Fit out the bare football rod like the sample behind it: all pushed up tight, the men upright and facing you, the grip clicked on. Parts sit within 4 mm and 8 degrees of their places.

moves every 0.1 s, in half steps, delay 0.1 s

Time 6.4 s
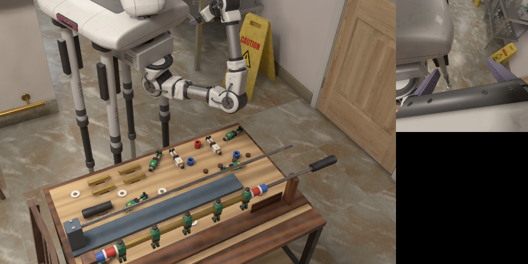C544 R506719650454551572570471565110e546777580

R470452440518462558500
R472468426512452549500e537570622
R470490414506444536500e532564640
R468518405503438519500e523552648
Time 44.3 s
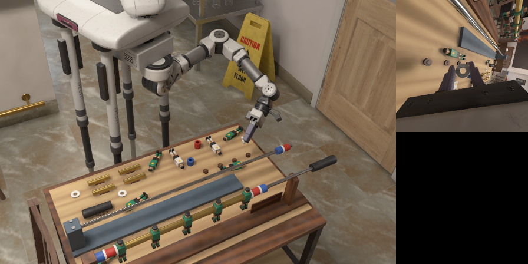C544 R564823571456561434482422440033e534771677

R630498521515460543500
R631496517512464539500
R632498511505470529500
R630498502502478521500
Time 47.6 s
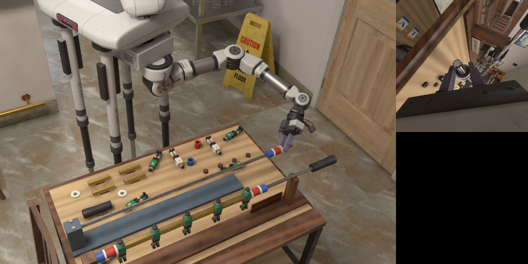C544 R594824557461551424532430436031e547776657

hold
hold
hold
hold
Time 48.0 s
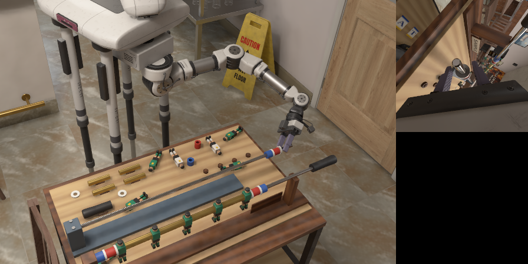C544 R593824556461551424532430436047e547776657

R499486516
R496470532
R488458545501496504500
R474460542505494509494
R447474523507492516500e468456541
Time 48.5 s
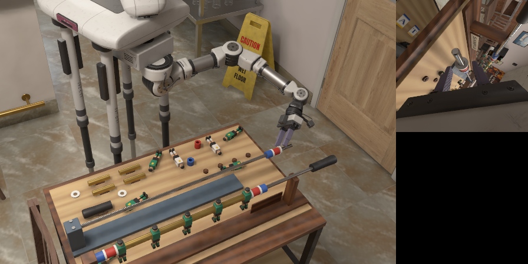C544 R592818563461551423534431436047e543771664

R419488498511490520500
R397498474511488520500
R387500460511488520500
R380498455512498522500
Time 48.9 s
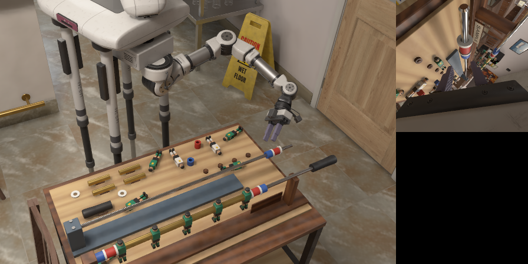C544 R575815562461551424548440435041e537762671

R378494454518512523500
R383496459533520522500e514456454
R394504469548524515500e523462441
R424528485557520502500e525472437
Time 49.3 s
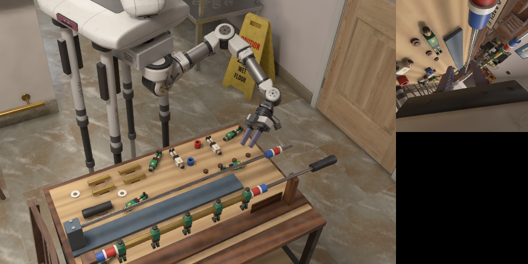C544 R551815553448557437550461423041e538754663

R454552498559516488500e527482436
R481570507557512477500e527492436
R494570509553510475500e529506438
R501564508538506482500e526522458
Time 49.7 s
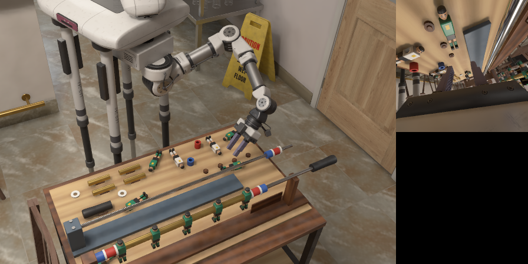C544 R542826553449581470539491408041e544753651

R501552504520504489500e520532479
R501532504e511526496
hold
hold
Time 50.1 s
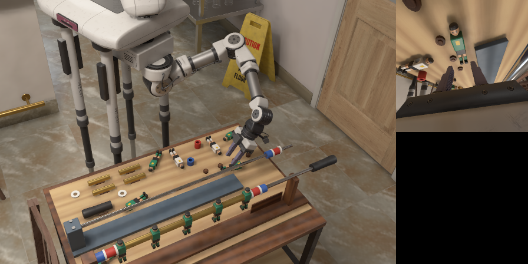C544 R542834554454587483536501407041e547757648

hold
R500526498
R498550498
R498560498
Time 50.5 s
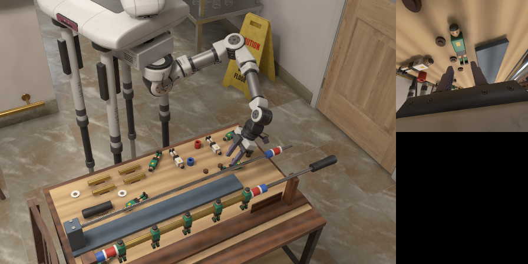C544 R542837554454587483536501407041e548760647

R500550500498500500460
R500532500
R500516500
hold
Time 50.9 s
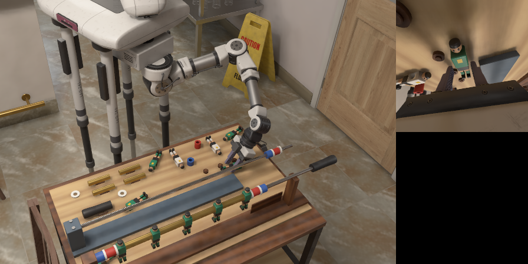C544 R542846554454587482536500407041e549763647

hold
hold
hold
hold
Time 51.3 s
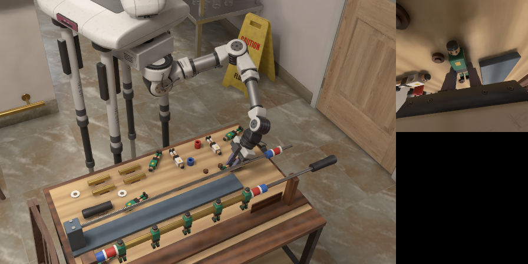C544 R542846554454587482536500407026e549763647

hold
R500474500
R502446502
R506416511493506493500
R514404527483514483500
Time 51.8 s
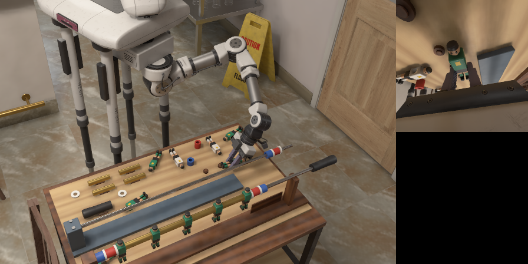C544 R543837554456588481535498406026e547758649

R532414548471526470500
R549436566462536461500
R566462573460540452500
R577480572462540449500
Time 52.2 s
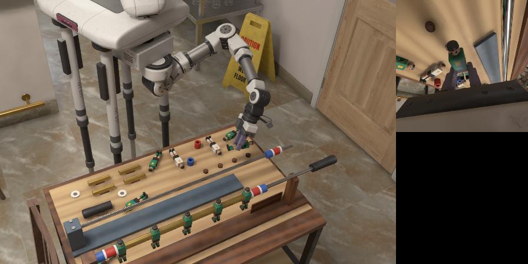C544 R552823566473591468509469405026e536755669

R586494566465540445500
R592504557467540444500
R598510546470538440500
R601512538473538436500
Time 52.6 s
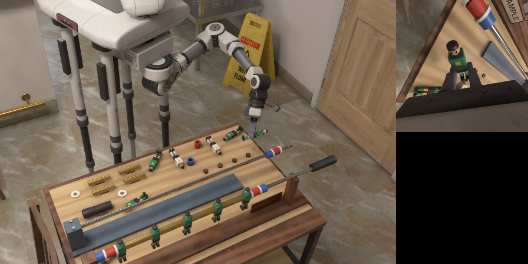C544 R570823578496587451468453418026e526768685

R605512527477536435500
R609514517479534433500
R609514505481532432500
R609514495484530428500
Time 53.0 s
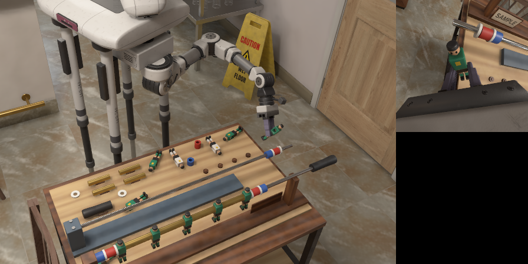C544 R591826581520574436429465438026e523785689

R610516477488526429500
R607518460489522435500
R581518445492514452500
R547514439495508471500
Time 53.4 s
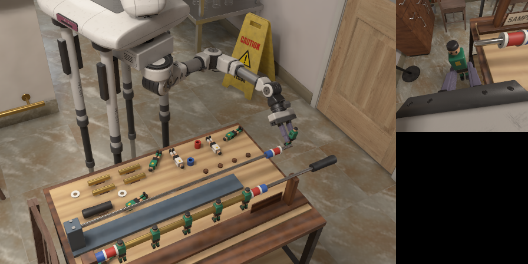C544 R612829575537556426412496453026e527801683

R506510442498502486500
R480508454499500494500
R478504474
hold
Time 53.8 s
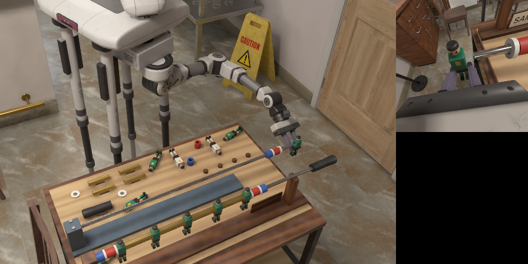C544 R611831566540553425411502454026e530802680

hold
hold
R498500500
R494500497
R492500497
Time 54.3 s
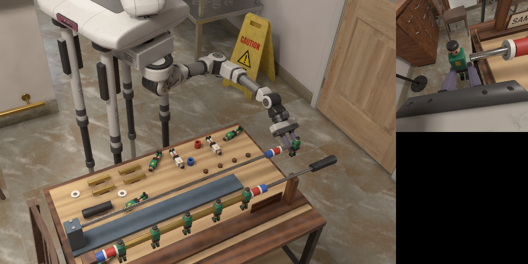C544 R610831565540553425411502454026e530802680

R491500494
R491500494500502500500
R491500494
R491500494
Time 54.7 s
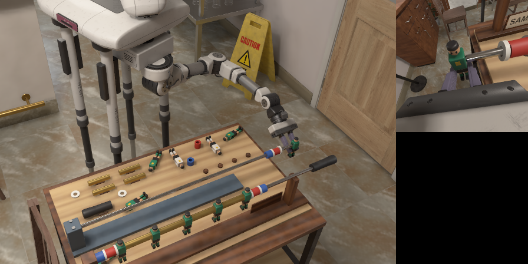C544 R609831564539553425411502455026e530801680

R489500494
R487500492
hold
hold
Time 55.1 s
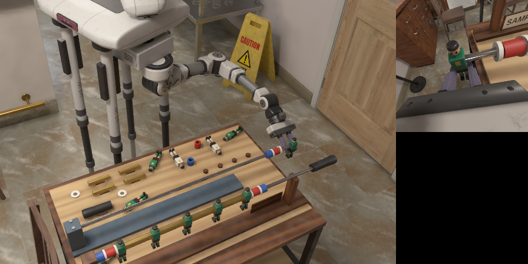C544 R606831563539553425411502455026e530801681

hold
R483500491
R467500482
R463500479
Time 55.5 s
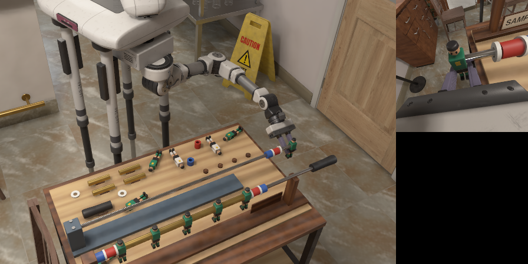C544 R604831562539553425411502455026e529801681

R471500483502500502514
R482500489
R491500494
R496500497
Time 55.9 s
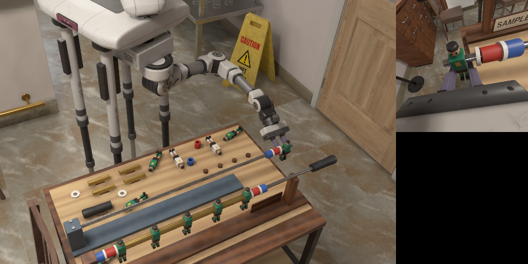C544 R599831559539553425411501455040e530801681

hold
hold
hold
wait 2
R491488519
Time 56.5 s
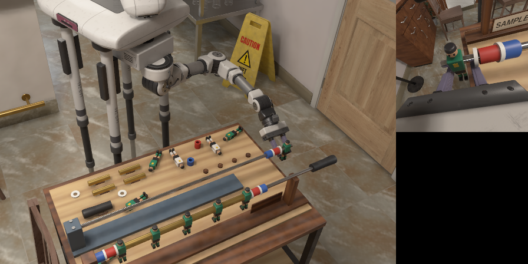C544 R599831559539554425411501455040e530801681

R479474537500500500495
R461456558
R445448561500502498500
R426456542503504496500
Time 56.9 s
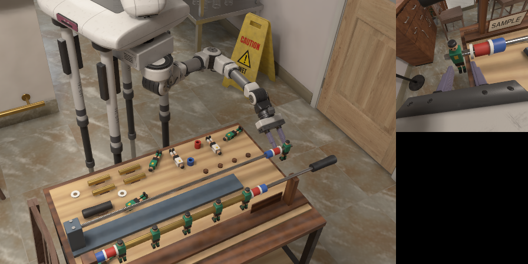C544 R592823569539554425411502455034e521797690

R407472508509506497500
R394492469524510502500
R386508445542514505500
R384520431557522510500
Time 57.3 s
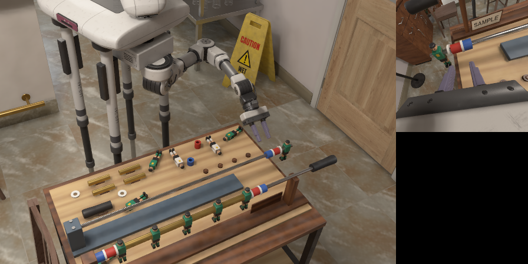C544 R571821566534565432408508461035e521786691

R385526429563530513500
R385526429560536517500
R385524429553540520500
R383520429543542522500
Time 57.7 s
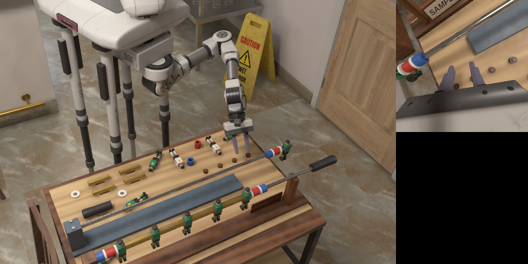C544 R548826552514590459401509487035e540765666

R381520428534544524500
R378518430524546527500
R378514432513546529500
R373510435503544531500
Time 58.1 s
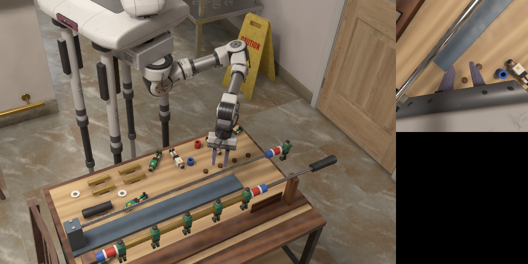C544 R524829538487596477402492519035e551765640

R371508437497544530500
R372506441492542523500
R374504443487540514500
R372502451485538503500
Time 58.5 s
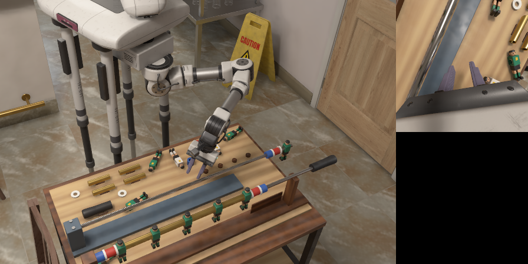C544 R498831526466592480415478547035e555774620

R370500455485538495500
R370498463485536491500
R369496469485536493500
R368494475485536493500e471498389
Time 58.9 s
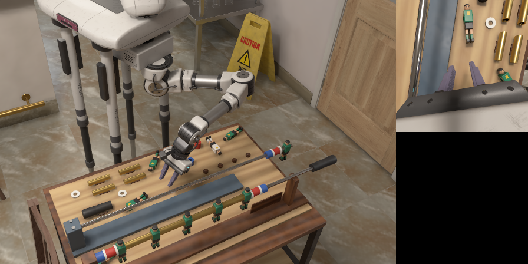C544 R471831518464591481429487570035e552773598

R365494480483536493500e462492390
R366492491485530493500e450484390
R366492499489526494500
R365492505492520497500
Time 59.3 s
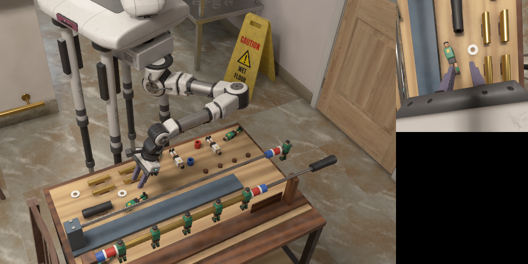C544 R444829516464591480447498585035e543770575

R368496511494514497500
R383506518496508499500
R405516522
R440530516
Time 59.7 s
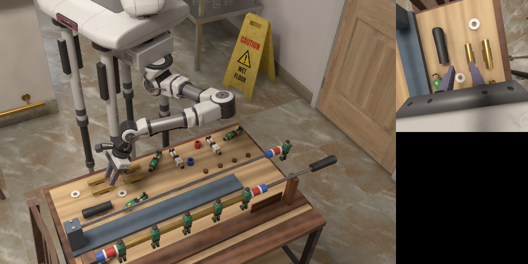C544 R420830519464591480453501588035e528767557

R472534507
R493526503
hold
hold
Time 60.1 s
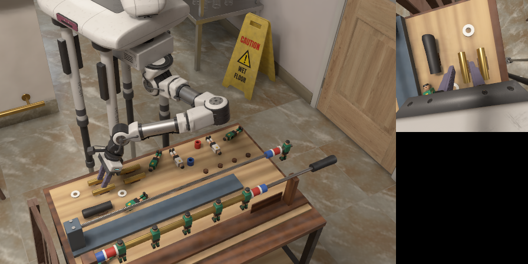C544 R417835520464591480453501588035e525769554

hold
R500522500500502500500
R498544502500504500500
R498552502500504500500
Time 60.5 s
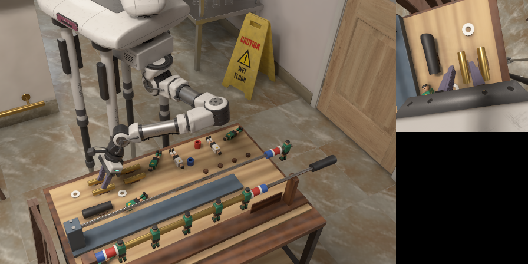C544 R417839520463591480454501589035e525771553

R500544500500502500466
R500528500
R500512500
hold
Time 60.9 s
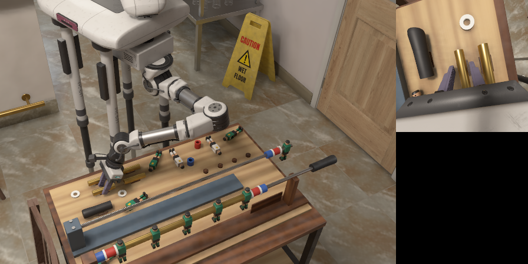C544 R417845520463591480455501589025e525774552

hold
hold
hold
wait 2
R500478500
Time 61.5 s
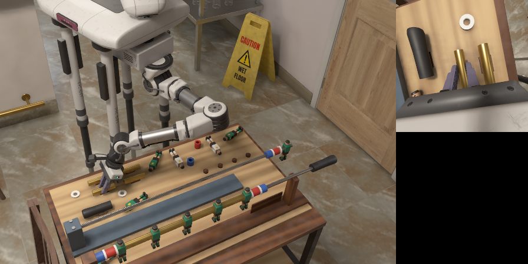C544 R417845520463591480455501589020e525774552

R502452500
R515424507
R532408514
R562412527
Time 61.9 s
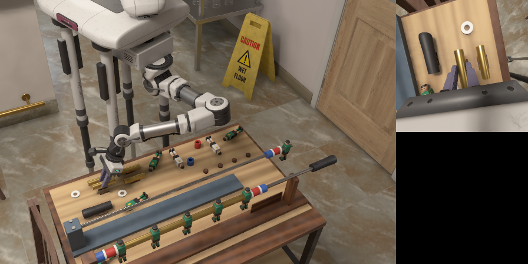C544 R420832521463591480455501589020e528767557

R589426538500500500500
R610446546498500500500
R618458547
R622470548496502497500
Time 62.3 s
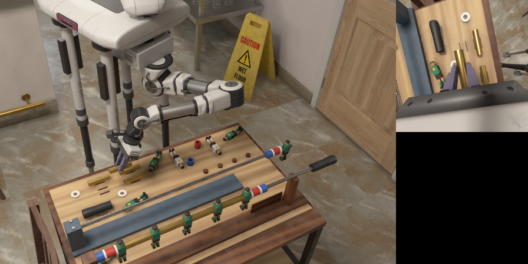C544 R440820530463591479454502589020e544764579

R624476548494502497500
R624482546494502497500
R626484544494502497500
R626488544492502497500
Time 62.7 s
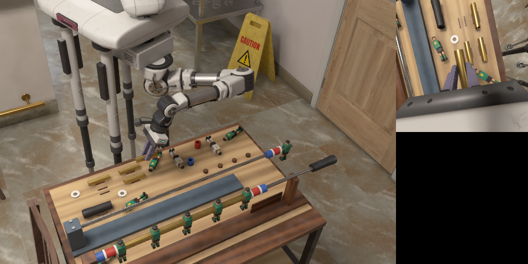C544 R464815539465590476456506590020e554771611

R629490543492500497500
R629494543492500497500
R631494541494502497500
R631496541494502497500
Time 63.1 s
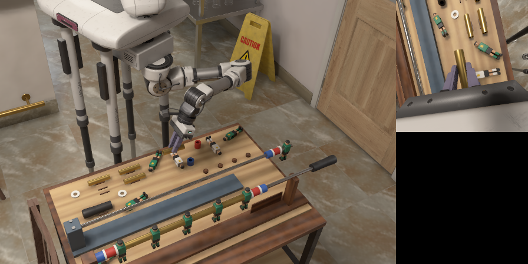C544 R490813548466590472457512589020e553782641

R629496541492500497500
R629498539492500497500
R631500539495500495500
R632502537495498495500
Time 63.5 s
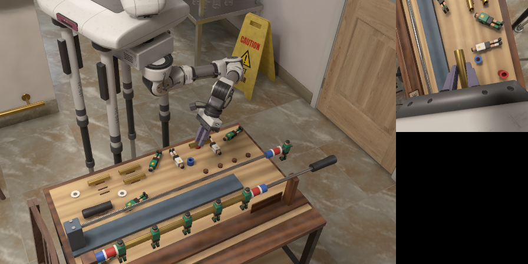C544 R515812555467589467458517589020e546791659

R632502537495498495500
R634502536494498497500
R634502536494498497500
R634504534495498495500
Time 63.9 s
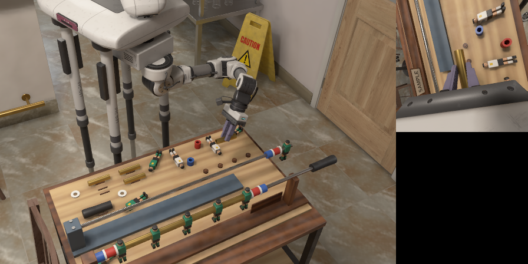C544 R542812563469588463457522588020e542795666

R632506533495498495500
R633506531493498495500
R635506532493498495500
R635508530495496495500
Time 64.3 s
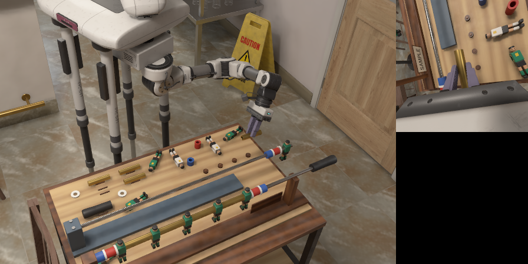C544 R568812569472587459457527586020e542796666

R635510528495496495500
R634510525495498495500
R634510523495498495500
R635514520
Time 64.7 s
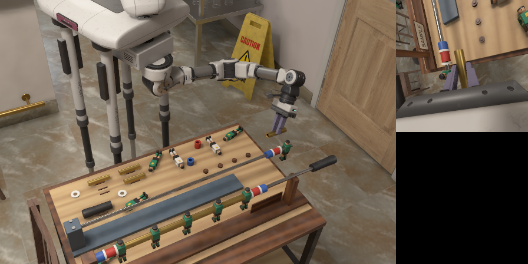C544 R595813575475586455457532584020e546794658

R633516515499498496500
R617520506
R594522498
R552526483500498498500
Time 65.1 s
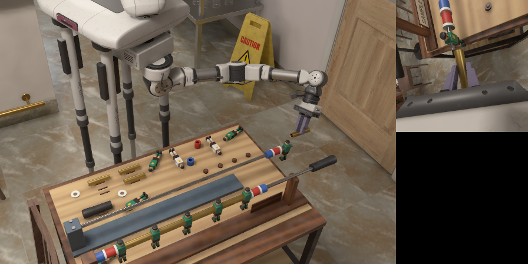C544 R619816576476585454457533584020e553787642

R513528472
R481526468
R470518472
R477510482
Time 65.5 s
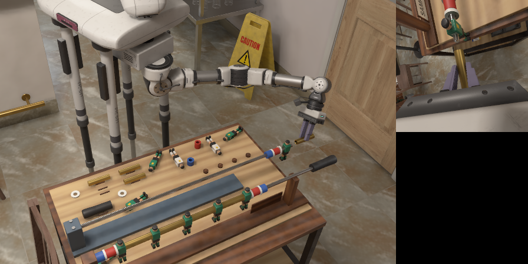C544 R618820571477586454456534583020e553790641

hold
hold
hold
hold
